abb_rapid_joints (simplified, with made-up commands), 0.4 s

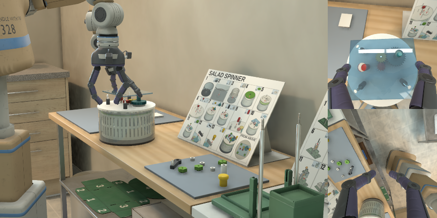R joints 109 19 -118 84 -71 21 -37, 441 -221 252, -3 0 -100, -98 -18 3, 30, tips 0 -23 146, 0 23 147. L joints 105 15 -130 111 -71 -18 -43, 420 274 185, 35 31 -88, 67 -74 0, 126, tips 0 84 140, 0 -82 141. Torso joints 634. Base. Camera 695 -1527 500, -7 98 -21, 100 7 -1
T_ROB_R: MoveAbsJ [109.3,19.5,-118.0,83.8,-71.3,21.4,-37.3], v10, fine, tool0;
T_ROB_R: g_MoveTo 29.8;
T_ROB_R: Set_thumb [0.0,-23.2,145.9];
T_ROB_R: Set_index [0.0,23.2,147.1];
T_ROB_L: MoveAbsJ [105.1,14.5,-129.9,110.9,-71.5,-18.5,-43.1], v10, fine, tool0;
T_ROB_L: g_MoveTo 126.1;
T_ROB_L: Set_thumb [0.0,83.8,140.2];
T_ROB_L: Set_index [0.0,-82.0,141.2];
Set_torso [633.8];
Set_base [0.0,0.0,0.0];

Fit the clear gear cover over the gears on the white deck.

T_ROB_R: MoveAbsJ [109.3,19.4,-118.1,83.6,-71.3,21.4,-37.3], v10, fine, tool0;
T_ROB_R: g_MoveTo 29.6;
T_ROB_R: Set_thumb [0.0,-23.1,145.9];
T_ROB_R: Set_index [0.0,23.7,147.0];
T_ROB_L: MoveAbsJ [104.2,14.1,-130.2,110.3,-71.3,-19.1,-42.9], v20, fine, tool0;
T_ROB_L: Set_thumb [0.0,62.0,148.0];
T_ROB_L: Set_index [0.0,-46.6,151.0];
